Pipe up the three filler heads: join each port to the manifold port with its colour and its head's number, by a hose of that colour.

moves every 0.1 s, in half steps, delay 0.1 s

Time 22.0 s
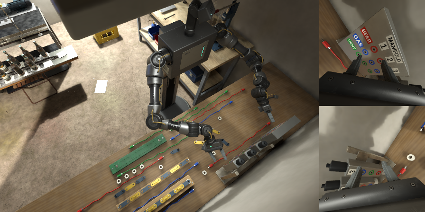C561 R597773302546550426424566498050e495747357 L701773372550548428466435432049e685746488

R509588478509536519495 L568588517523464499494e474516456
R504582493510534520500 L556584522527466502500e471516453
R499578504513532519500 L550580528528468505500
R495572515515530519500 L538572531532472506500
R490566520517528520500 L532566533533472508500
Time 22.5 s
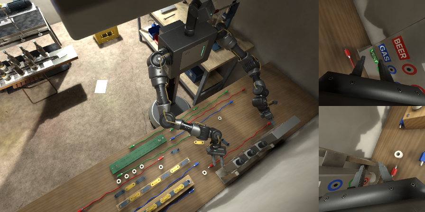C561 R599792298516561423418552524038e515751362 L715793376566561455487451414038e679750478

R488564525517526520500 L525562533532474510500
R487562527517524520500 L523562534532474510500
R489556528515522519500 L521556532531476510500
R490546524514520517500 L516548528527480508500
R493530517 L509528518517488505500
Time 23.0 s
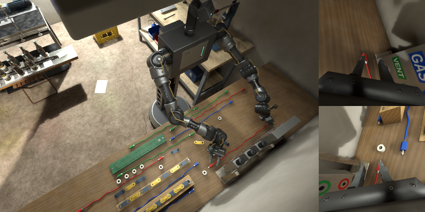C561 R597807304491571431418535546038e530754370 L722807384567573486509474404038e671752466

R496512507505506504500 L503512509
hold
hold
hold
hold
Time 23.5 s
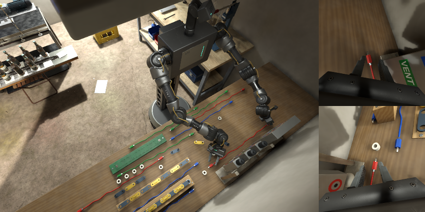C561 R596809306486573433420531551038e534755372 L722810385566575493512480403038e668751461

hold
R502500501 L500500500
hold
hold
hold
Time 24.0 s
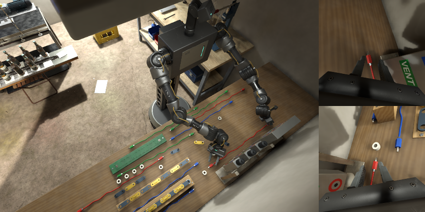C561 R596809306486573433420531551038e534755372 L722810385566575493512480403038e668751461

R500520494503500509500 L507520498510498501500
R500540487509500518500 L513538498518498502500
R502550488509500518500 L512548495518498502500
R503544490 L508542496
R503526497 L503526499504500501500
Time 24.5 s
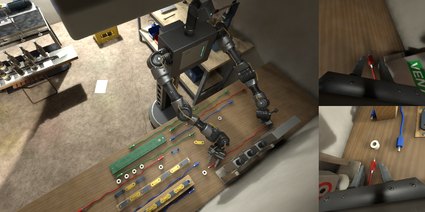C561 R596816304479575437417521552038e543751375 L724817385565576500514489402038e663747452

R500510500 L499510502
R499502502500498500500
hold
hold
R500502500500500500462 L500500500500500500462
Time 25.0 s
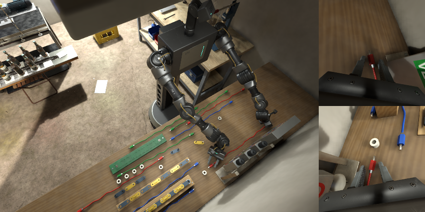C561 R597818303479574437417521551038e547749377 L724819385565576501514490401038e659746448

hold
hold
hold
hold
hold
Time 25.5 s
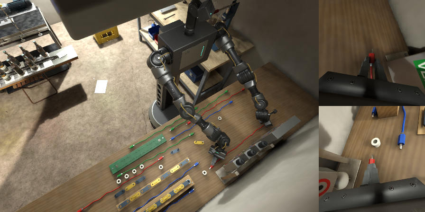C561 R598817304480574436417521551000e548749377 L724819385565576500514489402016e659746448

hold
hold
hold
R492514493502502501534 L503502499500500500518
hold
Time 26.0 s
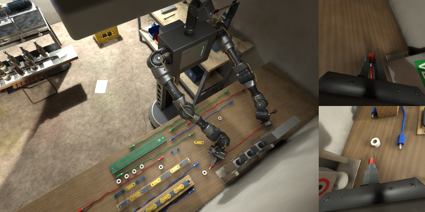C561 R598817304480574436417521551000e547749377 L724819385565576500514489402016e659746448

hold
hold
hold
L499502496
R499504497500500500500 L499498497
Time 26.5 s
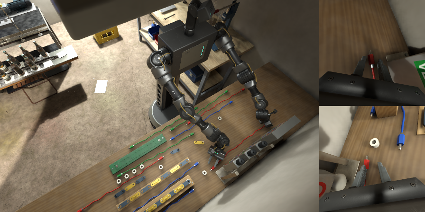C561 R597818304479574436417521552034e547749377 L724819385565576500513489402034e659746449

R496490501497500495500 L497484497494500498500e522504522
R494476505497500491500 L492466498488500498500
R491462508493500487500 L490456499486500498500
R493460510493502487500 L489454501486500498500
R493472508 L493468502
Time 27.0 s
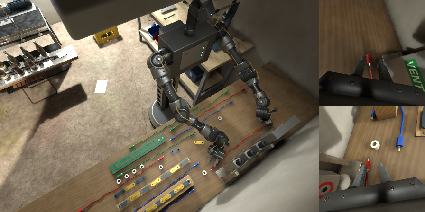C561 R596814304484574434418527551034e539753374 L723813384566575495513483402034e665748456

R497488501499500496500
hold
hold
hold
R504486499501490504504e497490491 L499486502496498499500
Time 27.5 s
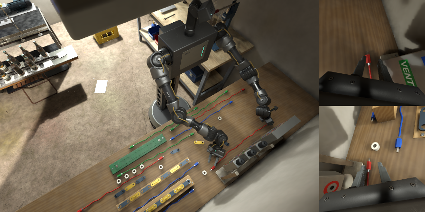C561 R595811305486574434419530551034e534755372 L723810385566575494513480403034e668749459

R509472497501478509507e490486484 L499472504494496498500
R511462493503468511500e483484480 L499464504492494498500
R511462493505466512500 L499464504494494500500
R511462491504466514500 L499464504494492500500
R513464493504466514500 L497464501494494500500
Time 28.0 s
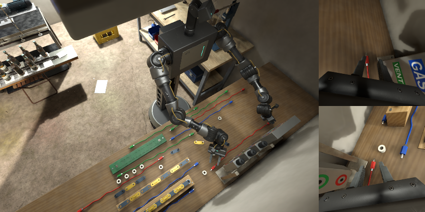C561 R597805304493574433409523534041e532752369 L722804385567574492516475404034e670750462

R511464493502466513500 L499464504492494498500
R511464493503468511500 L499464504492494498500
R511466493503470511500 L499466504494494498500
R510468495503472509500 L499470502494494498500
R505480497504482508500 L501480503
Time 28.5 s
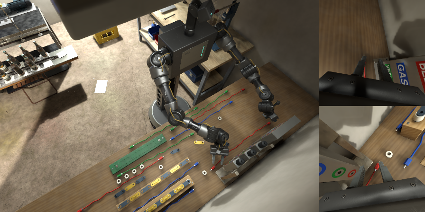C561 R600796302503575434401513510041e529749366 L722796386568573492521470407034e671750464

hold
L500498500
hold
hold
R500504500 L498504499
R500518500e499514497 L498518499e501514498
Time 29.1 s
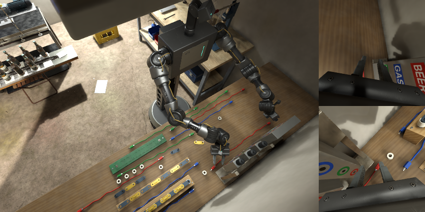C561 R601795302505576436401510504041e529748365 L722794386568572492522469408034e671750465

R500536500e499532497 L500536500e501530498
R500554500e499546497 L500552500e501546498
R501558498e498550499 L502556501e500550500
R501554498e498550499 L500554500e500550500
R500546500e498550499 L500548500e500548500
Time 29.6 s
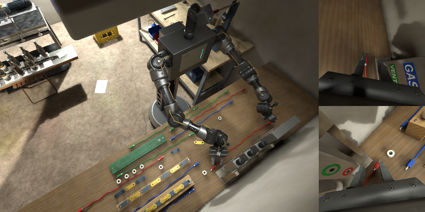C561 R601803302505576436401510504041e530755365 L722803386568573492522469407034e671757465

R499534502e499546497 L500534500e501546498
R499520502e499530497 L500518500e500532500
Le500514500
hold
hold
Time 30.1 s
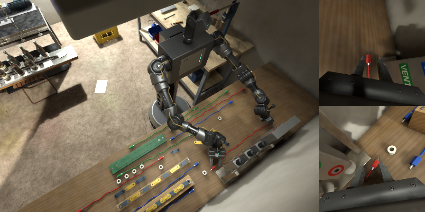C561 R601811302505576436401510504041e530763365 L722810386568573492522469407034e671766465

hold
hold
R498520487499500510500 L500502500
R493538477500500519500
R492546479500502519500
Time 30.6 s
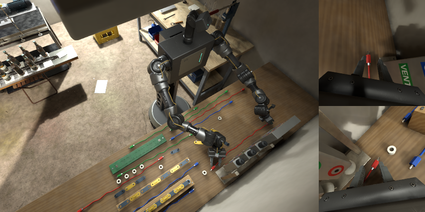C561 R601811301504576436401509504041e530763365 L722810386568572492522469407034e671766465

R492542493501506511500
R488528513501516504500
R479514527500528500500
R477502533500538500500
R477500533500540500500
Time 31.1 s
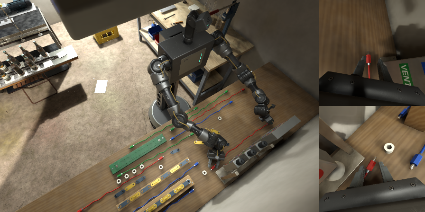C561 R598819301491577436401500514041e537762368 L722810386568572492522469407034e671766465

R483500528500540500500
R482502524500540500497
R486500519500540500500
R486500517499542502500
R489498515499542502500
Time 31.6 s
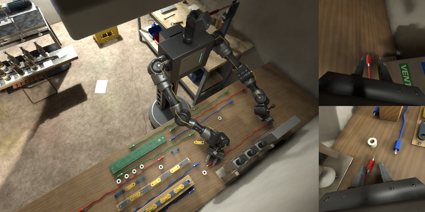C561 R593820307472577443410500544038e543763372 L722810386568572492522469407034e671766465

R491496514500538500500
R496478507499526497500
R504462499497510497500e504486495
R513452498490494491500e472510483
R518456502488486486500e454530481
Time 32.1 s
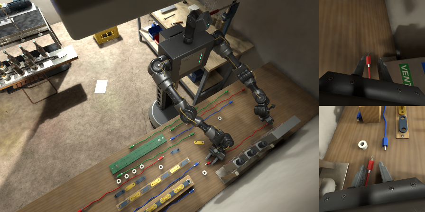C561 R592816309459577451424501565038e551758375 L722810386568573492522469407034e671766465

R513472504490488486500
hold
hold
hold
R494522494507502511500 L504520499510498503500
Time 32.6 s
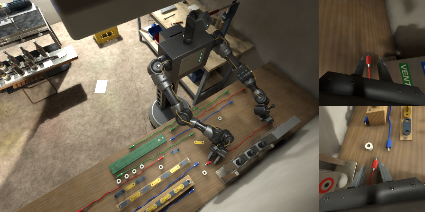C561 R595810309468576444421511560038e544763373 L722810386568572492522469407034e671766465

R487542488514506517500 L509538499519498506500
R485554487514508517500 L510550495519498506500
R492546493 L508546494511498504500
R496528499 L503530497
hold
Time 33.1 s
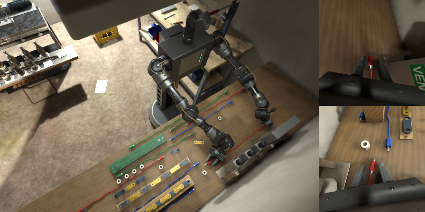C561 R593819307459577450422499563038e554755376 L724818385566575500524479405034e668763457

R498504499
hold
R500504500500500500462 L498504499500500500467
hold
hold
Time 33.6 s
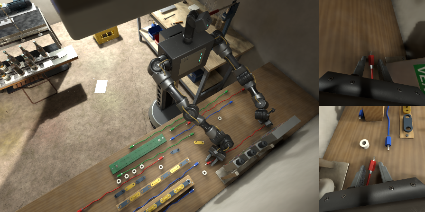C561 R592820308459576450422500563038e555755377 L724818385567575500524479405032e667762456

hold
hold
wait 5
L502500501
hold
hold
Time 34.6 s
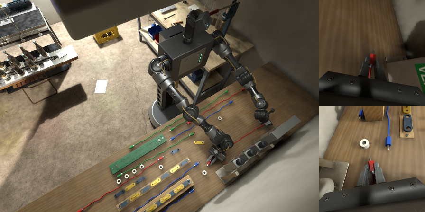C561 R593820308459576450422500563016e555755377 L724819385566575500524479405014e667763456

L502502501
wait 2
R501484498497500495500 L499480502494502500500
R503462499492500491500e456520474 L498458506488502498500
R499440502491500489500e444526470 L494438511487500496500
R495432509493500489500 L489432513489500496500
R491430514494502492500 L486430517492500498500
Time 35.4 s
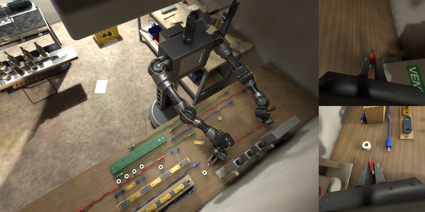C561 R593814308463576447422506563016e549758373 L723813386567574496523473406014e670765462

R490434518 L486434517
R490442518 L486444517
R493452517 L488454513
R494470511 L491474510
L497488503
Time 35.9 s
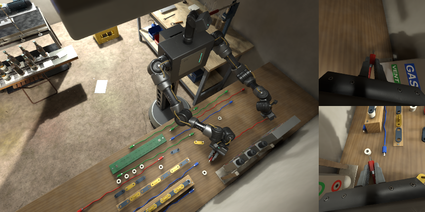C561 R592800311466577446423510563016e543764372 L720799390568573493523470407014e671769466

hold
hold
hold
hold
L497498501
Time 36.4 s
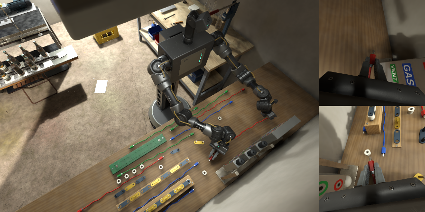C561 R591799312465576446423510563016e543764373 L720797390568573493523470407014e670769466

L496498501
hold
hold
hold
R498498499 Le503494497
R498490499e500488500 L500490500e503484497
